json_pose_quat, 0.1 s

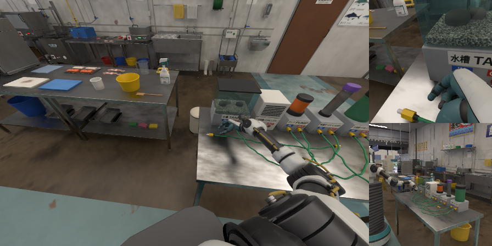R 491 -493 60, 29 64 -71, 89 -45 -5, 22, tips 15 21 124, 15 73 125, 6 44 74, -10 40 66, -22 39 60. Base. Head -24 42. Camera 82 -42 659, 66 -30 -69, -41 -91 1
{"arm": {"position": [0.491, -0.493, 0.060], "rotation": [0.220, -0.793, -0.475, -0.312], "gripper": 0.022, "thumb": [0.015, 0.021, 0.124], "index": [0.015, 0.073, 0.125], "middle": [0.006, 0.044, 0.074], "ring": [-0.010, 0.040, 0.066], "little": [-0.022, 0.039, 0.060]}, "base": [0.000, 0.000, 0.000], "head": [-0.420, 0.733]}

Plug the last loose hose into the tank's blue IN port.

{"arm": {"position": [0.500, -0.471, 0.044], "rotation": [0.211, -0.803, -0.460, -0.313], "index": [0.015, 0.072, 0.125], "little": [-0.021, 0.039, 0.060]}, "head": [-0.418, 0.733]}
